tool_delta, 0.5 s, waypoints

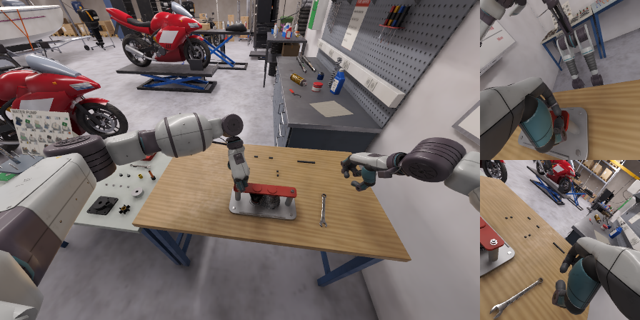R 425 491 386, 1 100 0, -14 1 99, 8, tips 24 38 133, 26 78 135, 9 54 93. L -7 555 412, 1 100 0, -40 0 92, 0, tips 24 -43 134, 27 -70 136, 9 -56 79. Base. Camera 670, 0 70 72, 100 0 0

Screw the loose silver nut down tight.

R500500500500500500501t500500500i500500500m500500499 L500500501499502511500t501492496i501507496m500500501 B500500500
